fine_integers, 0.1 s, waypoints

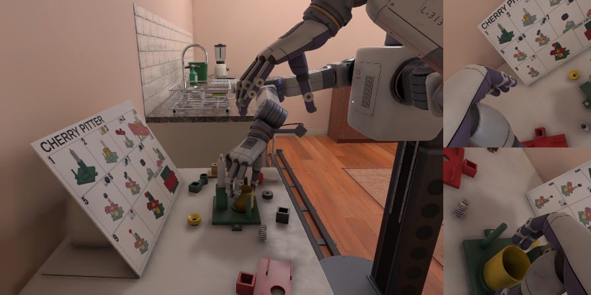R 526 267 60, 13 15 -98, 62 76 20, 63, tips 15 7 125, 24 85 126, 6 85 125, -10 43 59, -21 39 54. L 482 426 308, 0 0 -100, -100 0 0, 96, tips 15 12 123, 21 -106 124, 4 -106 125, -13 -107 122, -28 -104 102. Camera 571 909 402, 2 -94 -33, -100 -1 -1
52600,26688,6007,10276,28764,2900,6304,1507,720,12476,2378,8535,12554,593,8512,12527,-998,4259,5947,-2136,3897,5388,48223,42566,30776,22214,-22211,-1,9600,1509,1204,12307,2107,-10568,12423,401,-10621,12530,-1250,-10690,12154,-2810,-10438,10221

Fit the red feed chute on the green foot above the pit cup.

52630,26670,6090,10283,28754,3085,6288,1528,766,12473,2374,8612,12549,588,8550,12530,-997,3947,6268,-2092,3928,5620,48214,42527,30790,22218,-22209,-1,9600,1509,1204,12307,2107,-10568,12423,400,-10621,12530,-1250,-10690,12154,-2810,-10439,10221
